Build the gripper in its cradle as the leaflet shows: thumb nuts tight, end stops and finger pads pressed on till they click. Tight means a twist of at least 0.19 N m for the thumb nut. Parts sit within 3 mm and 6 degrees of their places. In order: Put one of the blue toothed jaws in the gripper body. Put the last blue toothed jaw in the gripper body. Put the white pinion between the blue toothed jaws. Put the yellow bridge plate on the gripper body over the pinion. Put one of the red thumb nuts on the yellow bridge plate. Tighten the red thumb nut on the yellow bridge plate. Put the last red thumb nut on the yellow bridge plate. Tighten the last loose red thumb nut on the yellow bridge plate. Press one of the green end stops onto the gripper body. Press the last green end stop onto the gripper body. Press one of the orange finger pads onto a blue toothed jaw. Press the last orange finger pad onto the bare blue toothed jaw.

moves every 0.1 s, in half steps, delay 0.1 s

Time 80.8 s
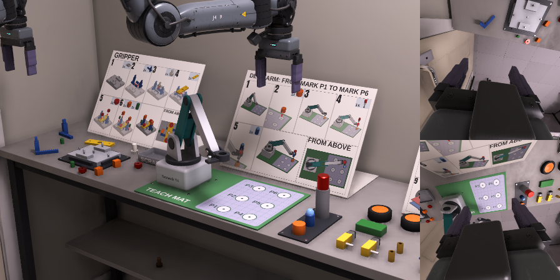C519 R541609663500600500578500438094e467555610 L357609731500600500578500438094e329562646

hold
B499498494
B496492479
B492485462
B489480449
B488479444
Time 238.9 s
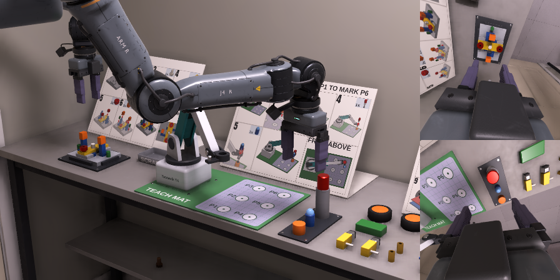C519 R551643615500600500563500422094e468589579 L405633733500600500438500421050e336543736

done
